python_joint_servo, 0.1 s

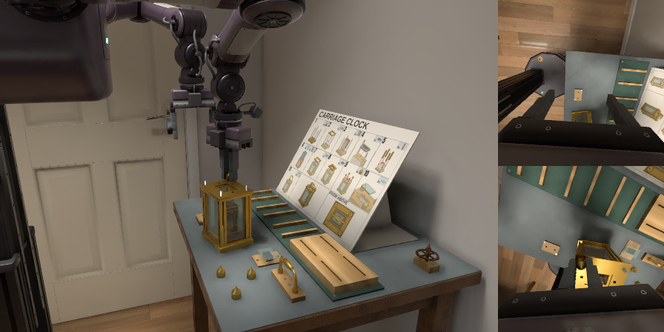R joints 88 4 -106 95 -74 -4 152, 381 49 150, 0 0 -100, 48 -88 0, 16. L joints 114 62 -123 136 -74 0 71, 330 231 222, 0 0 -100, 100 1 0, 91. Torso joints 880. Base. Camera 168 -739 411, 30 91 -28, 95 -32 0
right.servo_j([1.534, 0.073, -1.849, 1.663, -1.293, -0.068, 2.661])
right.gripper.move(0.016)
left.servo_j([1.991, 1.076, -2.143, 2.369, -1.294, -0.003, 1.245])
left.gripper.move(0.091)
torso.move(0.880)
base.move(0.000, 0.000, 0.000)

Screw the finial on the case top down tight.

right.servo_j([1.550, 0.069, -1.868, 1.665, -1.275, -0.054, 2.501])
right.gripper.move(0.031)
